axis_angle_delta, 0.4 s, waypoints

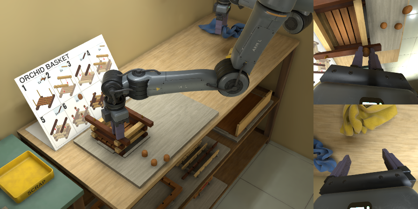R 335 -375 173, 0 0 -100, 0 100 0, 94. L 462 444 120, 0 0 -100, -82 58 0, 21. Base. Camera -20 1189 958, 32 -71 -63, -91 -41 0

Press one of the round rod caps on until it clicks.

right position: 0.0 0.0 0.0
left position: -0.1 0.0 0.2; rotation: 0.00 0.00 1.00 0.5; gripper: 3.6
